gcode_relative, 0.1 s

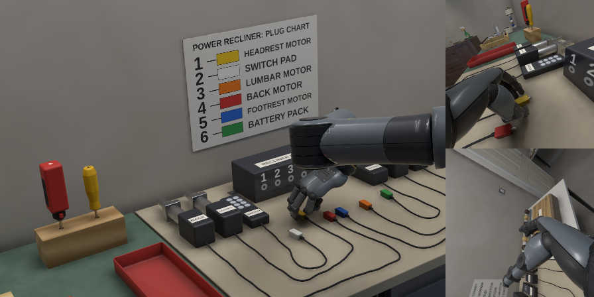R 486 -19 383, 55 83 7, 79 -49 -37, 96, tips 17 -13 122, 29 106 123, 6 107 125, -18 107 121. L 407 567 21, 16 31 -94, 76 -64 -9, 29, tips 17 -24 124, 26 -69 124, 6 -70 124, -13 -40 67. Camera -1031 384 754, 90 23 -36, 22 -97 -7

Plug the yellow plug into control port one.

T2 G91 G1 X0.0 Y0.0 Z-2.9 A0.0 B0.0 C0.0 S28.4
